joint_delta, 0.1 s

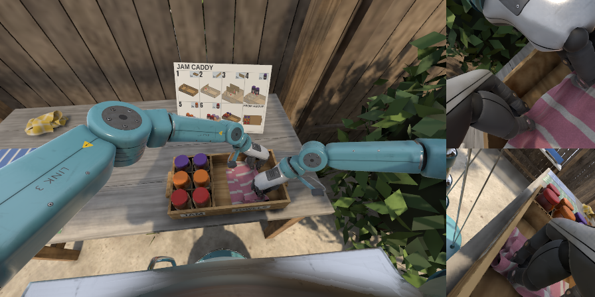R joints 75 57 -107 114 93 -33 -46, 335 -158 845, -1 2 -100, -2 100 2, 0, tips 13 36 124, 22 49 125, 4 49 126. L joints 85 -10 -121 57 -54 27 137, 442 -158 846, 0 -2 -100, -2 100 -2, 0, tips 17 -37 125, 22 -51 126, 6 -47 125. Torso joints 346. Base. Camera 129 -6 1394, 60 -5 -80, -8 -100 0

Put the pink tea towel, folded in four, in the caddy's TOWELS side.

R495503500493507502485500t506535483i497478488m501487492 L485496514484479508502500t503464482i497523488m499508494 B500500500
